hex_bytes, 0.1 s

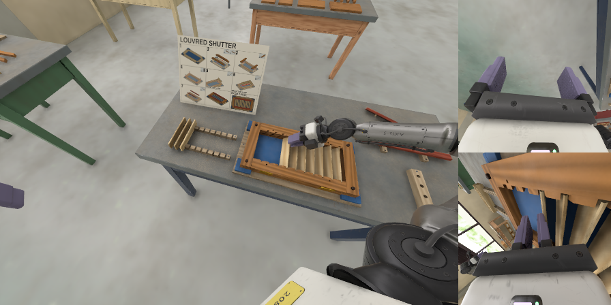R 266 528 362, -67 71 20, 68 70 -20, 13. L -457 298 42, 0 100 0, 84 0 55, 94. Base. Head -33 60. Camera 588, 0 87 50, 100 0 0

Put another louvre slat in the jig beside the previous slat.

7E672C8B179E7F4809CF4800800800800800800000800800800800800
